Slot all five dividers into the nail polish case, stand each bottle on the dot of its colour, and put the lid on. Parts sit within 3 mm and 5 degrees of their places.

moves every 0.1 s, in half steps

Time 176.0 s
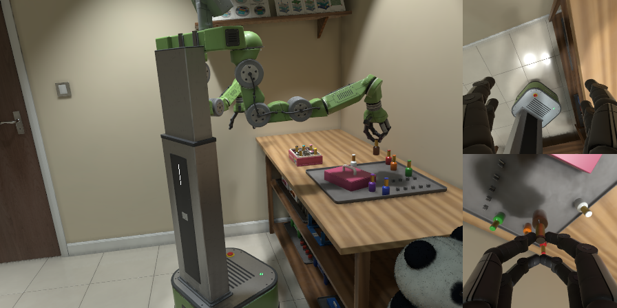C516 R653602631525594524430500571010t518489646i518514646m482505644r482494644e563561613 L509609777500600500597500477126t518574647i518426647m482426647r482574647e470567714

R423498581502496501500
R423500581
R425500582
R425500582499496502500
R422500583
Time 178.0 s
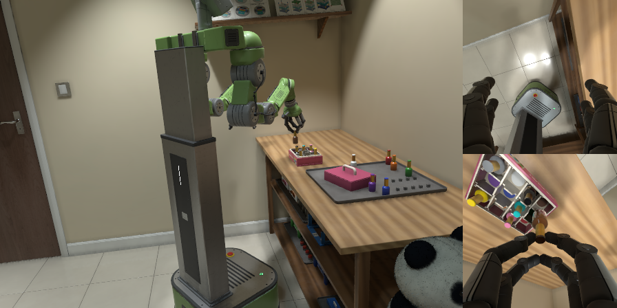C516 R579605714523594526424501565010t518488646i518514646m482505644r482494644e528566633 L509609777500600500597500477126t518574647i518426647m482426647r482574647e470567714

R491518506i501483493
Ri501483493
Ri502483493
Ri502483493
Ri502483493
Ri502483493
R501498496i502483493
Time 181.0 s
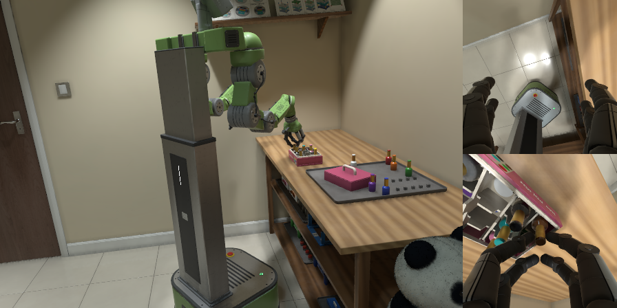C516 R579625715521594527423499564017t519484647i518517647m482509644r482490644e527575631 L509609777500600500597500477126t518574647i518426647m482426647r482574647e470567714

Ri500504500m500510502r500492502
Rt500497500i500502500r500492502
R498486499m500505501
R498464499i500499500r500497501
R511448488501504498500
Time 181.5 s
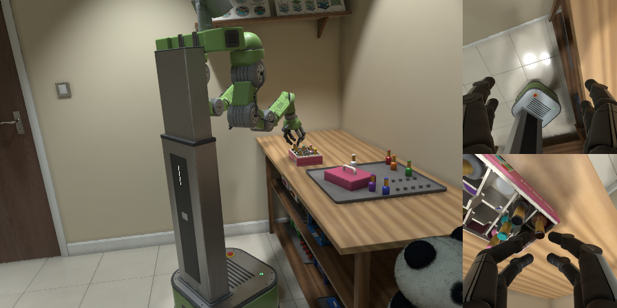C516 R579620715521594527423499564023t519480647i518520647m482518646r482482646e527574631 L509609777500600500597500477126t518574647i518426647m482426647r482574647e470567714

R534446467501510498500m500501500r500499500
R556458446500514500500r500499500
R570476432499516502500
R578494424500516500500
R578500424500518500500
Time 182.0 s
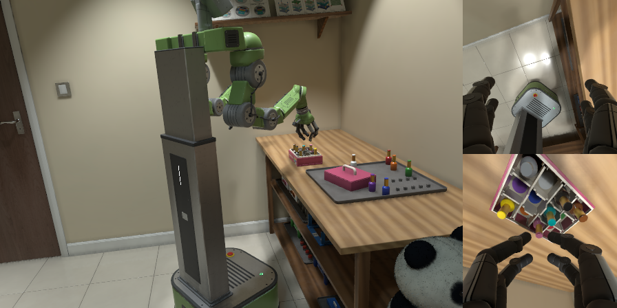C516 R596614699524594525432498574023t519480647i518519647m482519646r482481646e530571628 L509609777500600500597500477126t518574647i518426647m482426647r482574647e470567714

R578500424498518499500
R578498427498516499500
R578500424500518500500
R578500424501518498500
R578498424499518497500
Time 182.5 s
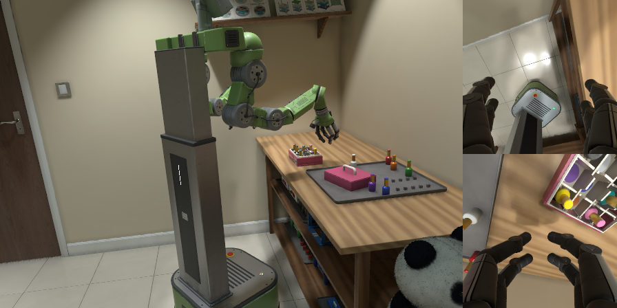C516 R616614679528594521445498583023t519480647i518519647m482519646r482481647e535571625 L509609777500600500597500477126t518574647i518426647m482426647r482574647e470567714

R576500426498516499500
R576498426498516499500
R576500426498518499500
R576498426498518499500
R576498426499518497500
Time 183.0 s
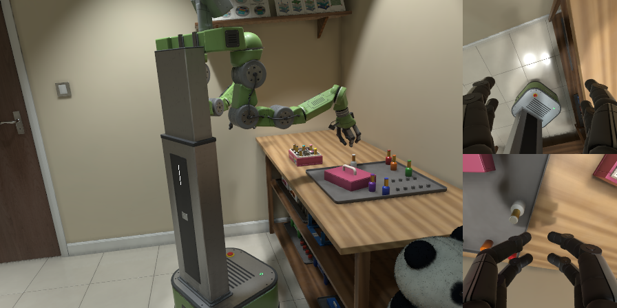C516 R637614660530594515458499591023t519480647i518519647m482519646r482481647e546570623 L509609777500600500597500477126t518574647i518426647m482426647r482574647e470567714

R576498426499518497500
R576500426498518499500
R578500427498516499500
R578498427499516497500
R576498426499518497500
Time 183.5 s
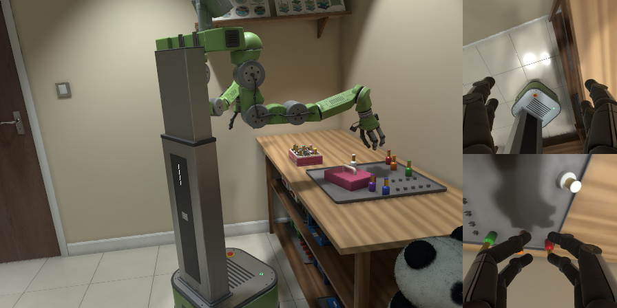C516 R658614640533594510473499596023t519480647i518519647m482519646r482481647e561566620 L509609777500600500597500477126t518574647i518426647m482426647r482574647e470567714

R575498428501518498500
R575498428500518500500
R576498426498516499500
R574498429498516499500
R570498436499516497500
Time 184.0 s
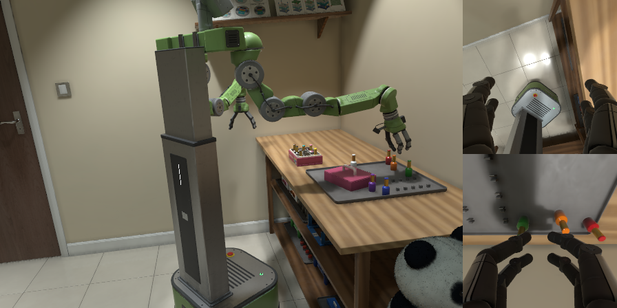C516 R679614620533594505488499599023t519480647i518519647m482519646r482481647e579557614 L509609777500600500597500477126t518574647i518426647m482426647r482574647e470567714

R557496447499514497500
R540496462499510497500
R522496479
R507498493
R500496500498500499500
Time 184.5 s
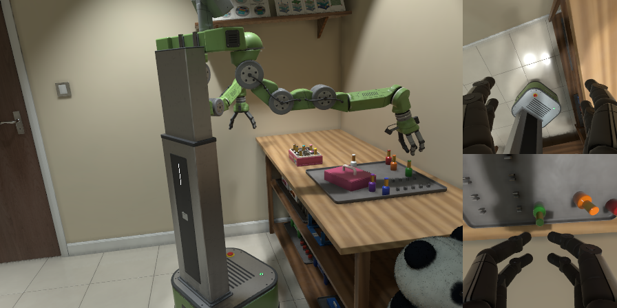C516 R687614613534594503493499600023t519480647i518519647m482519646r482481647e588550610 L509608777500600500597500477126t518574647i518426647m482426647r482574647e470567714

hold
hold
R498512503
R498524503498500499500
R496536502
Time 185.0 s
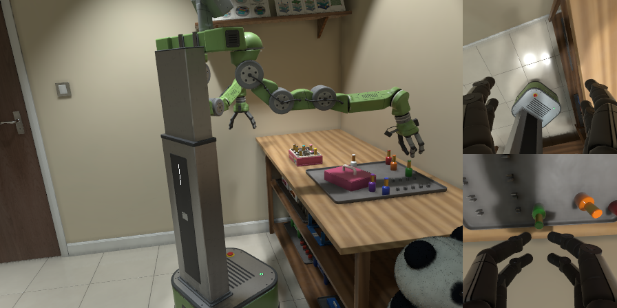C516 R687618613534594502493500600023t519480647i518519647m482519646r482481647e588551611 L509609777500600500597500477126t518574647i518426647m482426647r482574647e470567714

R497540501
R497534501
R497522501
hold
R497500501
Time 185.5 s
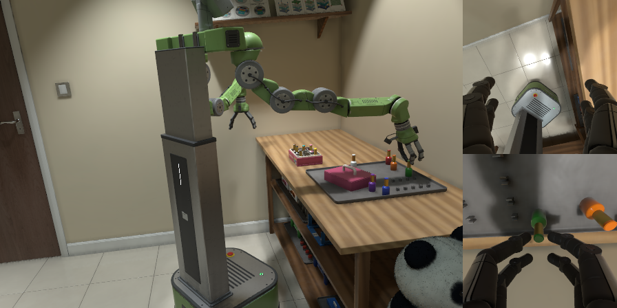C516 R687625613534594502493500600023t519480647i518519647m482519646r482481647e589553611 L509609777500600500597500477126t518574647i518426647m482426647r482574647e470567714

hold
hold
hold
hold
R494496501
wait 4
R496500499t500505500i500495500m500496500r500505500
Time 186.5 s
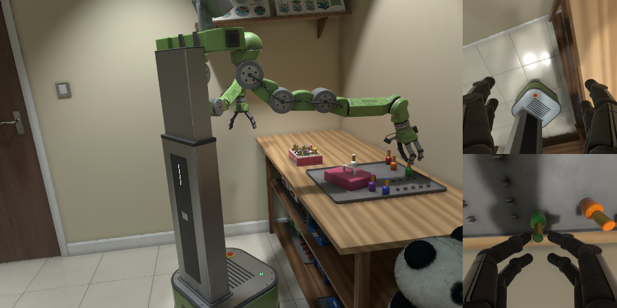C516 R687625614534594502494500600023t519480647i518519647m482519646r482481647e589553611 L509609777500600500597500477126t518574647i518426647m482426647r482574647e470567714

R495502497500502500500
Rt500505500i500494500m500496500r500505500
Rt500506500i500494500m500496500r500505500
R497498501m500496500r500505500
Rt500501499i500498499m500498500r500501500
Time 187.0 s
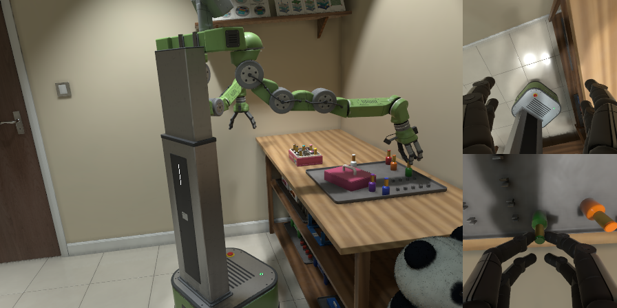C516 R686625613534594502494500600012t519487648i518514648m482514646r482488647e588554611 L509608777500600500597500477126t518574647i518426647m482426647r482574647e470567714

Rt500505497i500491496m500495498r500505497
Rt500509496i500486494m500490496r500510495
R497494501t500512495i500482493m500487494r500514494
R497476501t500512495i500483492
R497452501t500512495i500482492m500491496
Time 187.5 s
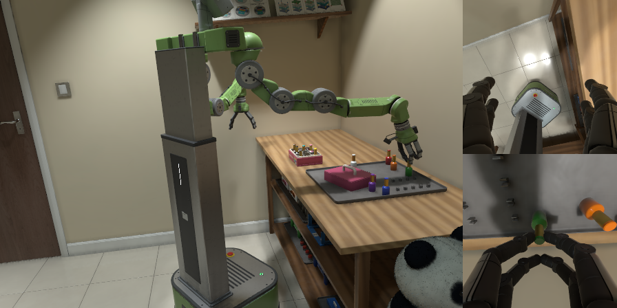C516 R687624613534594502494500600009t519487647i518513647m482507644r482495643e588553611 L509609777500600500597500477126t518574647i518426647m482426647r482574647e470567714

R496422499
R492402504t500513495r500508496
R470412526500504500500
R446436551500508500500
R428466567499510502500
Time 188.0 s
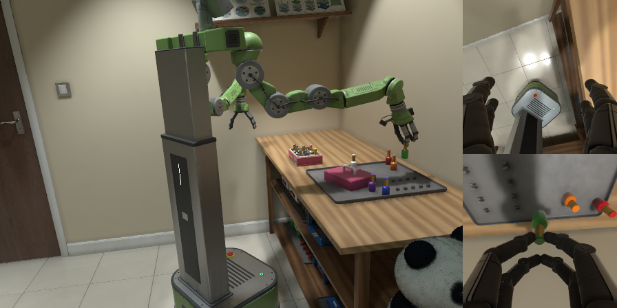C516 R681604618535594501497500600009t519487647i518512647m482507644r482495643e582550614 L509608777500600500597500477126t518574647i518426647m482426647r482574647e470567714

R421484577499510502500
R419496580499512502500
R416500581502512501500
R417500579502512501500
R417500579501510503500
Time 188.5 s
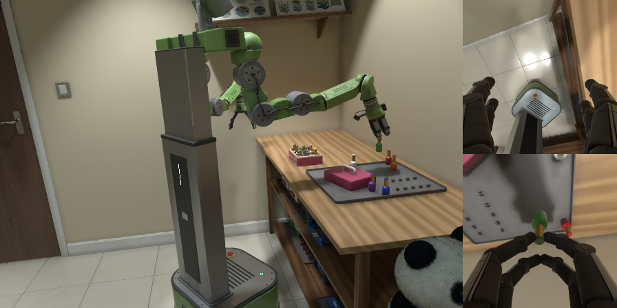C516 R661602639535594497508500600009t519487647i518512647m482507644r482495643e565557622 L509609777500600500597500477126t518574647i518426647m482426647r482574647e470567714

R419500580501510503500t500512495i500483493m500492496
R420500579500512500500
R417502579500512500500
R417502579501510503500
R420500579501510503500
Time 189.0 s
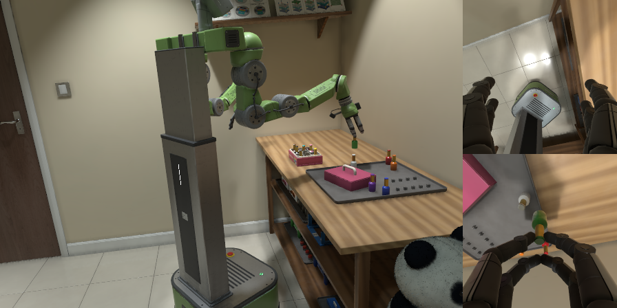C516 R640602660535594494517500599009t519487647i518513647m482507644r482495643e551559629 L509609777500600500597500477126t518574647i518426647m482426647r482574647e470567714

R420500579501512503500
R419502578502512501500
R419500578502510501500
R420500579499510502500
R420500579499512502500
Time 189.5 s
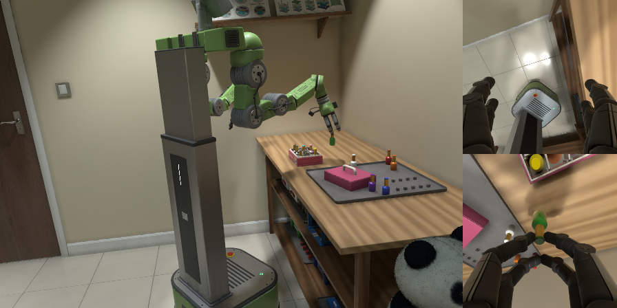C516 R619602681534594490527500596009t519487647i518513647m482507644r482495643e542557635 L509609777500600500597500477126t518574647i518426647m482426647r482574647e470567714

R421500577502512501500
R421500577502510501500
R420498576502510501500t500510496i500486494m500494498r500505498
R421500574502510501500t500507497i500491496m500499499r500501500
R427508569502510501500t500508497i500489496m500497499r500502499
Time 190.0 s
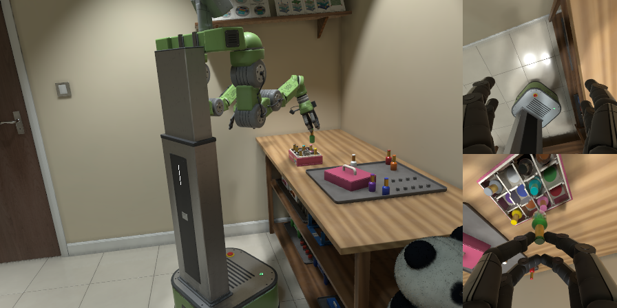C516 R599603702533594487537500593010t519487647i518513647m482507644r482495644e537553645 L509609777500600500597500477126t518574647i518426647m482426647r482574647e470567714

R437516561500510500500t500506498i500492497m500501500r500499500
R458524541t500507497i500489496m500498499r500501499
R477526520502504501500i500490496
R492518504i500489496m500497499r500502499
hold
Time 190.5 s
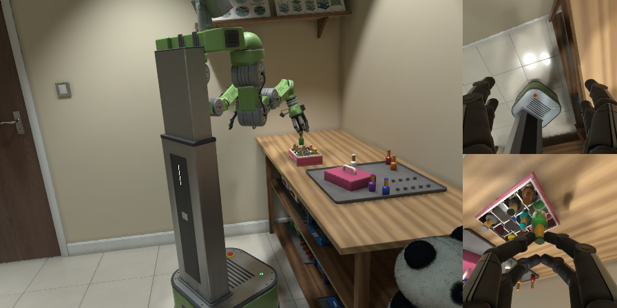C516 R589608712532594485542500591010t519487647i518513647m482508644r482494644e535553652 L509609777500600500597500477126t518574647i518426647m482426647r482574647e470567714

R499498497
Rt500506498i500491497m500499500r500501500
hold
hold
Rr500501500
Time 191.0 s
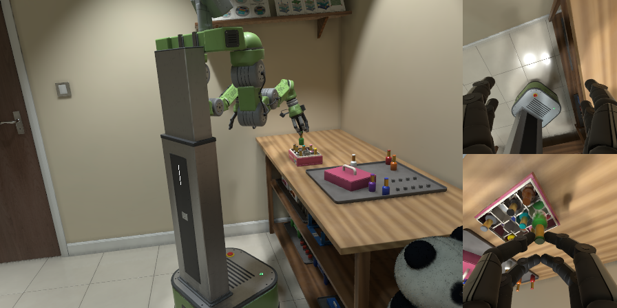C516 R589608712532594485542500591010t519487647i518513647m482508645r482494644e535553651 L509609777500600500597500477126t518574647i518426647m482426647r482574647e470567714

hold
hold
R502520494499500502500e503516502 Le502498501
R501542491
R500558493501500503500
R501560496i500492497m500499500r500501500
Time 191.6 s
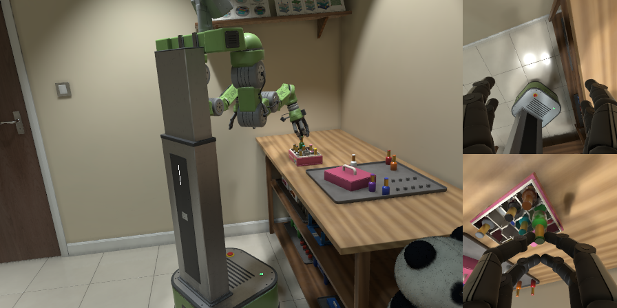C516 R589616711530594485542501591010t519487647i518513647m482508645r482494644e535557651 L509609777500600500597500477126t518574647i518426647m482426647r482574647e470566714

R499554497500500500500
R499540497i500490496m500498499r500502499
R498520499t500508497i500489496m500497499r500503499
hold
R499502497m500497499r500503499
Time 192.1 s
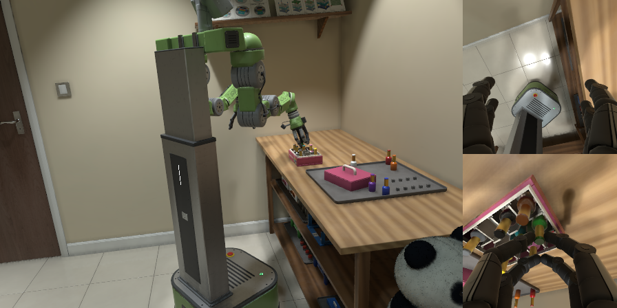C516 R589624711530594485542501591010t519487647i518513647m482508645r482494644e536561651 L509609777500600500597500477126t518574647i518426647m482426647r482574647e470566714

Rt500509496i500488495m500496498r500504498
R499502497t500507497i500490496r500503498
Rt500502499i500497499m500499499r500501499
R499504497t500499500i500501500m500501500r500499500
Rt500499500i500501500m500502500r500498500
Rt500498500i500502500m500502500r500498500
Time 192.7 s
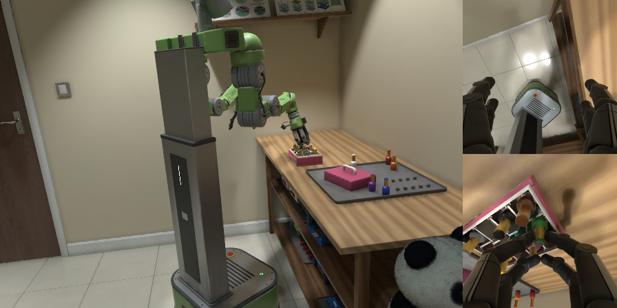C516 R589625711530594485542501591013t519486647i518514647m482509644r482493644e536561651 L509609777500600500597500477126t518574647i518426647m482426647r482574647e470566714

Rt500497500i500503500m500503500r500497500
Rt500496500i500504500m500504501r500496501
Ri500503500m500504501r500495501
Rt500499500i500501500m500505501r500494501
R499498497m500504501r500494502
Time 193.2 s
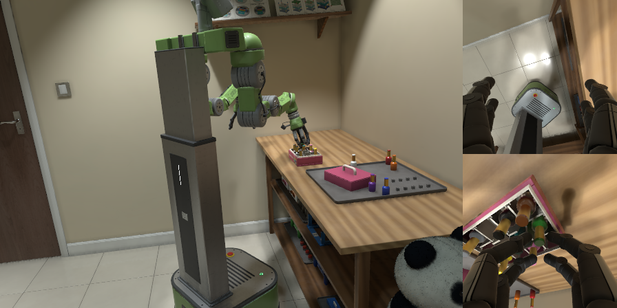C516 R589625711530594485542501591020t519482647i518518647m482514645r482487645e536561651 L509609777500600500597500477126t518574647i518426647m482426647r482574647e470566714

R501498496m500504501
Rr500497501
hold
hold
R498474499t500499500i500502500m500503501r500497501
R502450497
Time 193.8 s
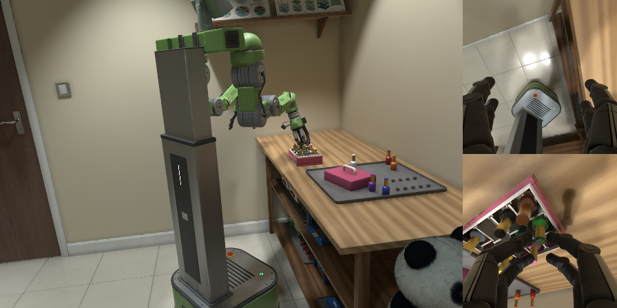C516 R589624711530594485542501591020t519482647i518518647m482517646r482483646e536561651 L509609777500600500597500477126t518574647i518426647m482426647r482574647e470566714

R531442480499498497500m500502500r500498500
R563452460498498496500m500501500
R585472446498496496500
R595488441498496496500
R597498438499496494500
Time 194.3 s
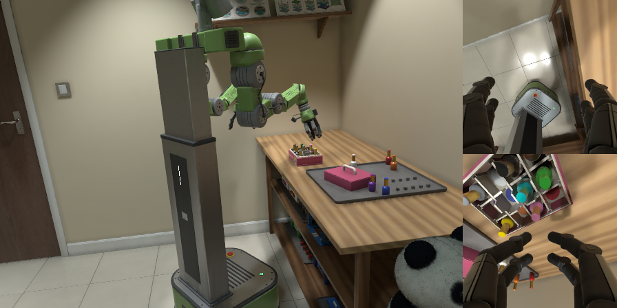C516 R606614701533593485540501592023t519481647i518520647m482519647r482481647e541558647 L509609777500600500597500477126t518574647i518426647m482426647r482574647e470566714

R596498440499496494500
R596498440499496494500
R597498442499496494500
R598500441499494494500
R597498442499494494500
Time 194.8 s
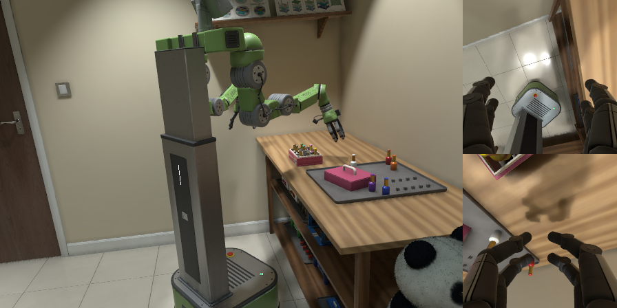C516 R632614686537592485536501593023t519481647i518520647m482519647r482481647e551560643 L509609777500600500597500477126t518574647i518426647m482426647r482574647e470566714

R598498441499496494500
R596498440500496493500
R595498441502496494500
R595498441499496494500
R597498442499494494500
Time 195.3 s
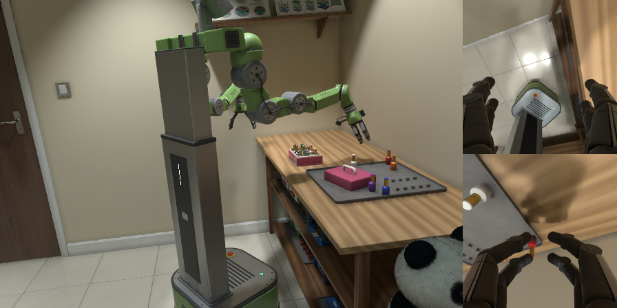C516 R658614670540590485533501595023t519481647i518520647m482519647r482481647e566558640 L509609777500600500597500477126t518574647i518426647m482426647r482574647e470566714

R596498444499494494500
R590498445500496493500
R581498451502496494500
R562498462501496496500
R540494476
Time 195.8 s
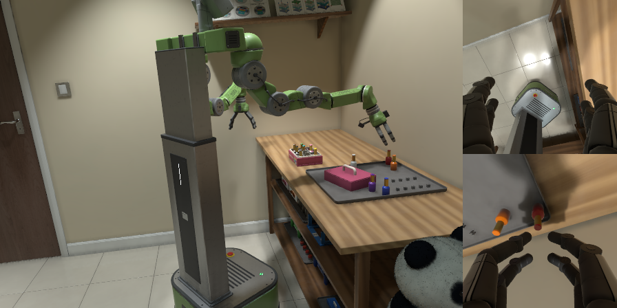C516 R680614656544589487529500596023t519481647i518520647m482519647r482481647e581552636 L509609777500600500597500477126t518574647i518426647m482426647r482574647e470566714

R517498490
hold
hold
hold
hold
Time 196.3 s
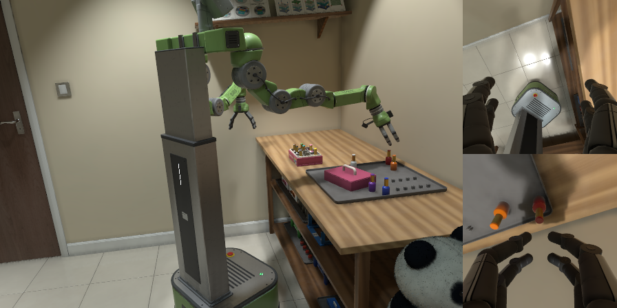C516 R683614655545588487528500596023t519481647i518520647m482519647r482481647e583551636 L509609777500600500597500477126t518574647i518426647m482426647r482574647e470566714

hold
R497498501
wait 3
R496510499
R496524499
R497536501
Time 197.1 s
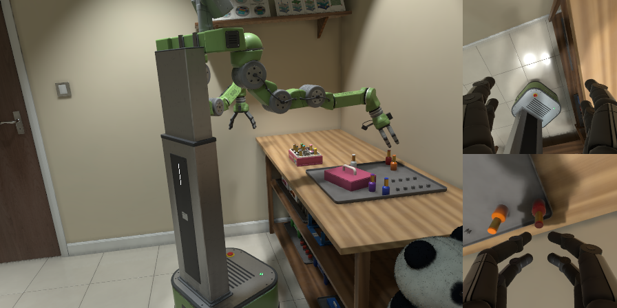C516 R683617656545588487528500596023t519481647i518520647m482519647r482481647e583552636 L509609777500600500597500477126t518574647i518426647m482426647r482574647e470566714

R498538499
R497534498
R497522498499500497500
R498508499
R496502499
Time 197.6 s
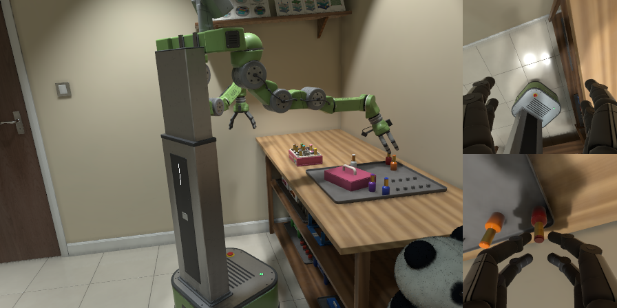C516 R683624655546588487528500596023t519481647i518520647m482519647r482481647e583554636 L509609777500600500597500477126t518574647i518426647m482426647r482574647e470566714

hold
hold
R498500499t500504500i500497500m500497500r500503500
R497502498501498503500t500506500i500494500m500495500r500505500
Rm500495500
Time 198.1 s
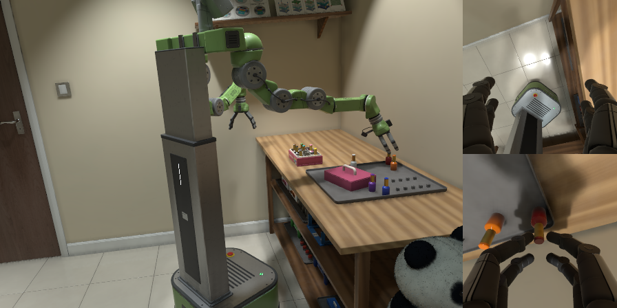C516 R683625655545589487528500596015t519485647i518516647m482516647r482484647e583554636 L509609777500600500597500477126t518574647i518426647m482426647r482574647e470566714

R497500498t500505500i500494500m500495500r500505500
R497500498i500495500m500495500r500505500
Rt500505498i500494497m500495498r500505498
Rt500509495i500488494m500490495r500510495
Rt500511495i500485493m500488494r500511494
